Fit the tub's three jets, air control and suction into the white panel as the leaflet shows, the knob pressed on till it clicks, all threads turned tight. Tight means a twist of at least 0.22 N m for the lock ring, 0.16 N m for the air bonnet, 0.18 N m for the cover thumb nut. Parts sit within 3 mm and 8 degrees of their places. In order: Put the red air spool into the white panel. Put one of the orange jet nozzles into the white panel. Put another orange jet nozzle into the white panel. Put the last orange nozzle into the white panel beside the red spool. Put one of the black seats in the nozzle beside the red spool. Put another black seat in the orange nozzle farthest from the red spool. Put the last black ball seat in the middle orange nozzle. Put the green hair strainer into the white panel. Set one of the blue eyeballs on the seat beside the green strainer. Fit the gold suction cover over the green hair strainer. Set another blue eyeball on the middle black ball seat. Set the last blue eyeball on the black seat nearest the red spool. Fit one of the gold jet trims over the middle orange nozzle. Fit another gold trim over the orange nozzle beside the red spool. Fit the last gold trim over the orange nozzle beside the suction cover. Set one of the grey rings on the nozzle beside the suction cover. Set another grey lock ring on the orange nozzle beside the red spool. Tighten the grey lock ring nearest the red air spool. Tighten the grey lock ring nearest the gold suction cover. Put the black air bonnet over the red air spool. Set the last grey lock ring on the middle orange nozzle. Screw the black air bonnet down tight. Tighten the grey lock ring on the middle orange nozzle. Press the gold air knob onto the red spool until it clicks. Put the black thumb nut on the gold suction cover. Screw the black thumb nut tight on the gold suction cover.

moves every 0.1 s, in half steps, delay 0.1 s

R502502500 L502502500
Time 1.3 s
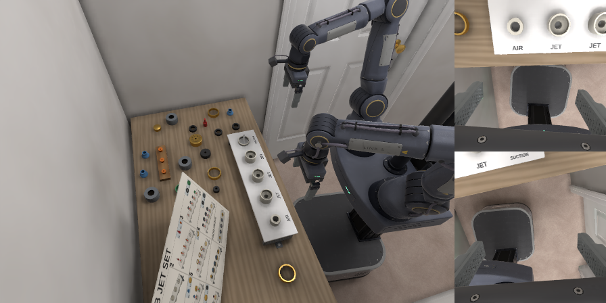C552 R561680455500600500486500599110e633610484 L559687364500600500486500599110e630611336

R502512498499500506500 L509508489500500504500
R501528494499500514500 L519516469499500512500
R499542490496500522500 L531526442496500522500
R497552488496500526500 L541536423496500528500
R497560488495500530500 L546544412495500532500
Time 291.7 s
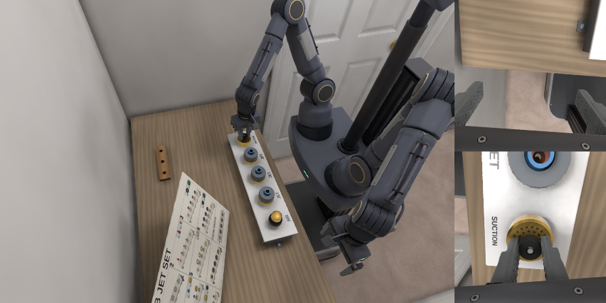C552 R520728444500600500405500467025e553616490 L579707316492600498475500597110e620605371

R503502505500616500500
R503502505500616500500
R504502503500616500500
R505502503500614500500
R505502503500616500500
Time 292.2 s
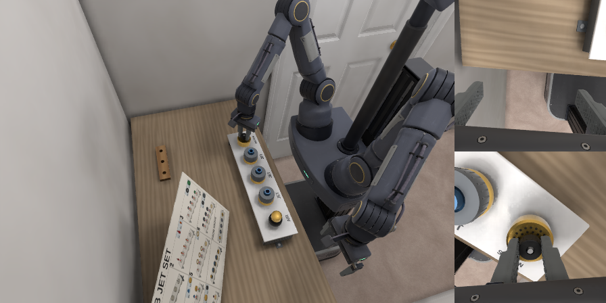C552 R519728444500600500422500563025e556614485 L579707316492600498475500597110e620605371

R505502503500616500500
R505502503500618498500
R505502503500614498500
R505502503500614498500
R506502501500614498500
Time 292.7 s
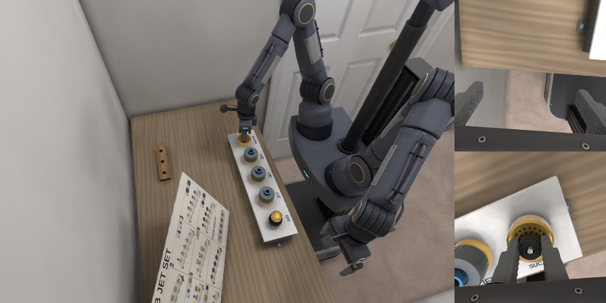C552 R519728444500600500505500600025e559612479 L579707316492600498475500597110e620605371

R506502501500614498500
R506502501500614500500
R506502501500618500500
R504502501500614498500
R504502501500616500500
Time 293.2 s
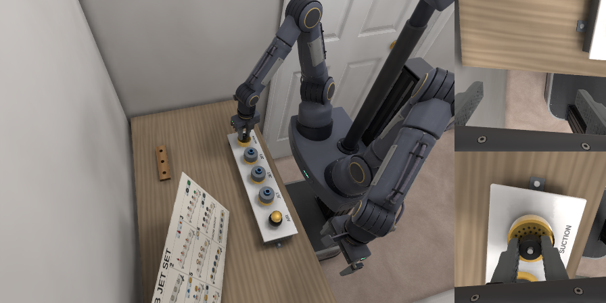C552 R520728444500600500592500539025e563611472 L579707316492600498475500597110e620605371

R504502501500616500500
R504502501498618500500
R504502501500616500500
R504502501500608500500e524502452
R502502500500572500500e521502455
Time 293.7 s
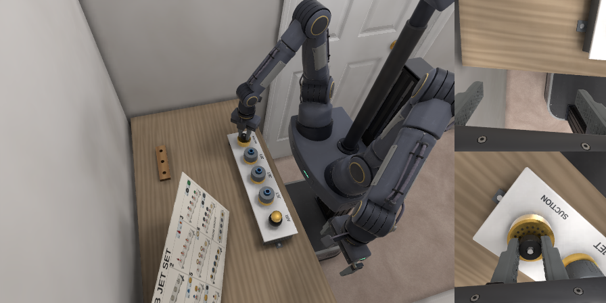C552 R520728444500600500581500441025e567610463 L579707316492600498475500597110e620605371

R502502500500532500510
R502502500500512500500e510502482
R502502500500506500500
hold
hold
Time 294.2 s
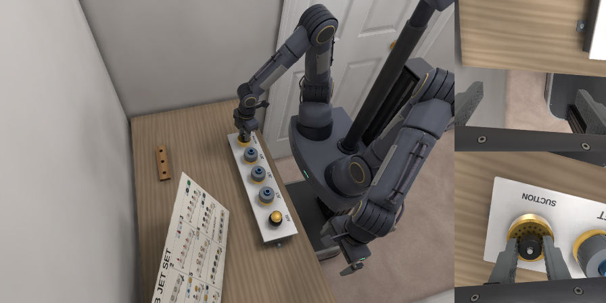C552 R520728444500600500555500417028e570611455 L579707316492600498475500597110e620605371

hold
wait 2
R502502502500456500500
R502502502500410500500
R502502502500386500500
R502502502500384500500
